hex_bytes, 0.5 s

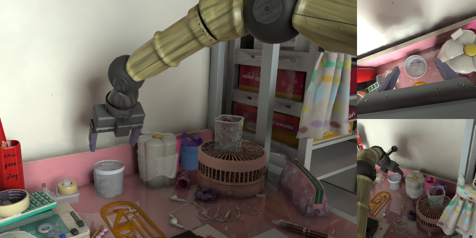R -158 262 781, -25 83 49, 90 0 45, 91. Camera 394, 0 24 97, 100 -2 0

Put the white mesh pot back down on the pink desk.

954BD84406C983E9B62D0
